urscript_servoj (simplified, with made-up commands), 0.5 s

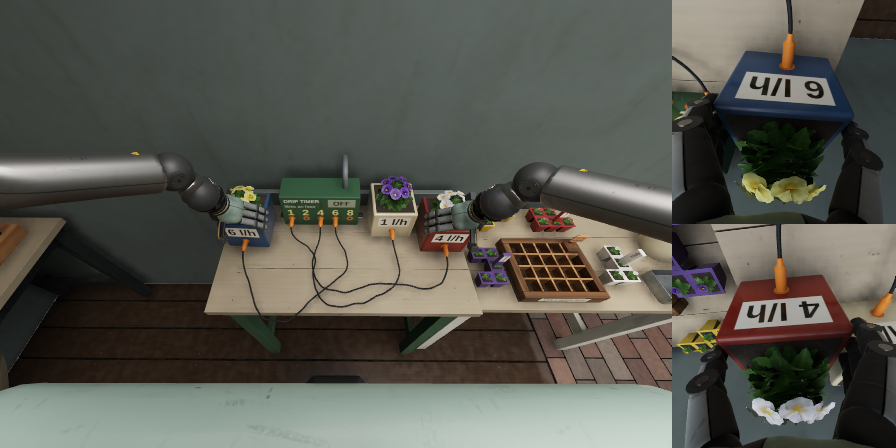R joints 80 61 -103 100 -48 -23 33, 591 -351 966, 40 0 -92, 1 100 0, 126, tips 0 -76 144, 23 78 144, 0 77 145, -23 75 146. L joints 93 49 -123 98 -43 -18 42, 613 293 965, 39 -2 -92, 5 100 0, 126, tips 0 77 144, 23 -77 144, 0 -76 145, -23 -75 145. Torso joints 890. Base. Head 0 54. Camera 136 -1 1606, 58 0 -81, 0 -100 0
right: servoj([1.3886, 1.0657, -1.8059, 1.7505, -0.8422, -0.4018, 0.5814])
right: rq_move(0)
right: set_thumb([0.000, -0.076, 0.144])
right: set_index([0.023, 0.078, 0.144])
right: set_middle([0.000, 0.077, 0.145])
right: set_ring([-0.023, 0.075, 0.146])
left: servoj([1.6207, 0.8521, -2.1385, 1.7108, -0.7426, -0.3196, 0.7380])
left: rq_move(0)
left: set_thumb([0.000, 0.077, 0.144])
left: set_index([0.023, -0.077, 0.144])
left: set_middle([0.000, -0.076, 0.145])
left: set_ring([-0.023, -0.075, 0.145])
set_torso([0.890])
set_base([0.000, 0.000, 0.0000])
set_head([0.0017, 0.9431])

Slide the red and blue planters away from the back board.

right: servoj([1.3854, 1.0815, -1.8069, 1.7802, -0.8584, -0.4060, 0.5956])
right: rq_move(12)
right: set_thumb([0.000, -0.028, 0.150])
right: set_index([0.023, 0.054, 0.150])
right: set_middle([0.000, 0.050, 0.152])
right: set_ring([-0.023, 0.047, 0.153])
left: servoj([1.6242, 0.8704, -2.1423, 1.7429, -0.7512, -0.3275, 0.7388])
left: rq_move(12)
left: set_thumb([0.000, 0.031, 0.150])
left: set_index([0.023, -0.051, 0.152])
left: set_middle([0.000, -0.050, 0.151])
left: set_ring([-0.023, -0.050, 0.152])
set_base([0.000, 0.000, -0.0001])
set_head([-0.0003, 0.9428])
